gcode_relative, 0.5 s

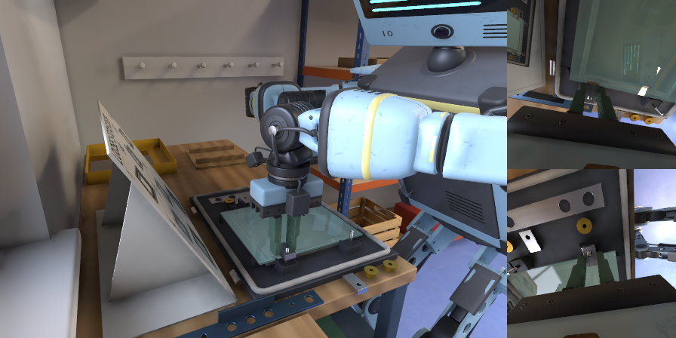R 418 -136 46, 0 0 -100, -100 1 0, 21. L 559 63 57, 1 0 -100, -100 0 -1, 21. Base. Camera 812 467 372, -41 -84 -35, -90 43 1

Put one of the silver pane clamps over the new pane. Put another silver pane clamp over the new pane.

T1 G91 G1 X0.0 Y0.0 Z0.0 A0.0 B0.0 C0.0 S0.0
T2 G91 G1 X0.1 Y1.7 Z7.1 A0.0 B0.0 C0.0 S0.4
